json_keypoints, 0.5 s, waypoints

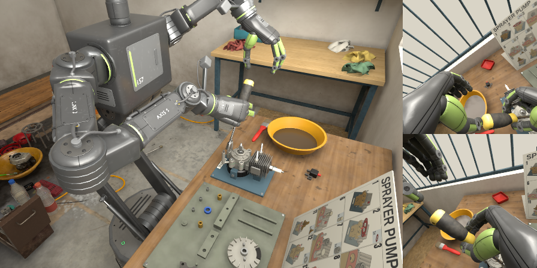R 419 31 1061, -5 84 -55, 100 3 -5, 17, tips 16 29 124, 22 61 126, 5 61 125, -10 43 56, -22 42 51. L 454 72 1185, 0 1 -100, -100 -4 0, 58, tips 15 -11 124, 21 -83 126, 4 -83 125, -13 -84 122, -28 -86 109. Base. Camera 627 -636 1476, -37 71 -60, 89 45 -2
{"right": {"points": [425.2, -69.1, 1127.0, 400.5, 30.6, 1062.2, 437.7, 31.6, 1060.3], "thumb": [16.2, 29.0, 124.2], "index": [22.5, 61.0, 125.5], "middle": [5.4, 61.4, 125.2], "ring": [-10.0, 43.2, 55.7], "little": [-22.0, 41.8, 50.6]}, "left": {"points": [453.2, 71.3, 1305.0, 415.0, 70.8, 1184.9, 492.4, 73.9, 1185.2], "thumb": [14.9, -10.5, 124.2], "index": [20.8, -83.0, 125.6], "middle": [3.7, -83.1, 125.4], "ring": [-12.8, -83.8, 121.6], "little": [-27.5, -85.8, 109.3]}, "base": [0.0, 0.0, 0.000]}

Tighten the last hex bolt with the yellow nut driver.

{"right": {"points": [456.9, -122.3, 1100.4, 414.1, -14.3, 1068.5, 435.5, -8.6, 1067.0], "thumb": [19.4, 56.2, 114.1], "index": [20.7, 45.6, 119.6], "middle": [5.8, 48.0, 119.1], "ring": [-10.1, 43.5, 55.6], "little": [-21.4, 41.8, 51.3]}, "left": {"points": [439.3, 16.6, 1323.3, 402.1, 5.0, 1203.3, 475.8, 30.5, 1203.3], "thumb": [15.0, -10.3, 124.2], "index": [20.6, -83.6, 125.6], "middle": [3.7, -83.3, 125.5], "ring": [-12.8, -84.0, 121.6]}, "base": [-0.1, 0.0, 0.000]}
